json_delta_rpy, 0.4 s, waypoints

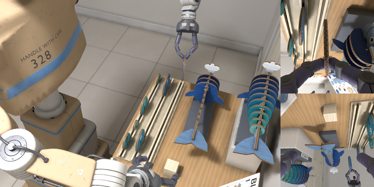R 542 -159 209, 11 74 -67, -99 15 0, 89, tips 0 -53 146, 0 53 146. L 439 385 186, 20 -64 -74, 96 29 1, 0, tips 0 8 145, 0 -9 146. Base. Camera 678 -601 1007, -28 63 -73, 91 41 0

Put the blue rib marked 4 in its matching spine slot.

{"right": {"position": {"x": 0.2, "y": 0.1, "z": -0.1}, "rotation": {"roll": -0.1, "pitch": 0.0, "yaw": -0.1}, "thumb": {"thumb_x": 0.0, "thumb_y": -0.1, "thumb_z": 0.0}, "index": {"index_x": 0.0, "index_y": 0.3, "index_z": 0.0}}, "left": {"position": {"x": 9.6, "y": -22.3, "z": 39.1}, "rotation": {"roll": 0.0, "pitch": 0.4, "yaw": 16.4}, "thumb": {"thumb_x": 0.0, "thumb_y": -11.6, "thumb_z": -5.7}, "index": {"index_x": 0.0, "index_y": 17.8, "index_z": -8.9}}, "base": {"forward": 0.0, "left": 0.1, "turn_left": 0.0}}
